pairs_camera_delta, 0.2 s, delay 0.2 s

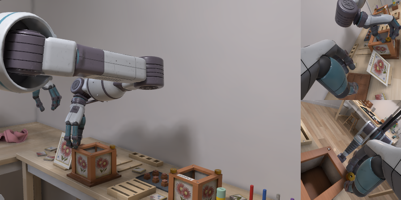R -325 187 1694, -4 99 17, -25 15 -96, 27, tips 21 34 153, 34 82 154, 9 82 154. L -499 34 1894, 15 97 17, -98 14 11, 36, tips 22 -30 153, 34 -87 155, 9 -86 154. Base. Camera 652, 2 -98 -18

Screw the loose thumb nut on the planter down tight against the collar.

R: position x=-1 y=+0 z=+0 rotation rx=+0.5 ry=-22.4 rz=-5.0 grip=+1 thumb thumb_x=+0 thumb_y=-1 thumb_z=+0 index index_x=+0 index_y=+0 index_z=+0 middle middle_x=+0 middle_y=+0 middle_z=+0 | L: position x=+0 y=+0 z=+0 rotation rx=+0.0 ry=+0.0 rz=-0.1 grip=+1 thumb thumb_x=+0 thumb_y=+0 thumb_z=+0 index index_x=+0 index_y=+1 index_z=+0 middle middle_x=+0 middle_y=+0 middle_z=+0
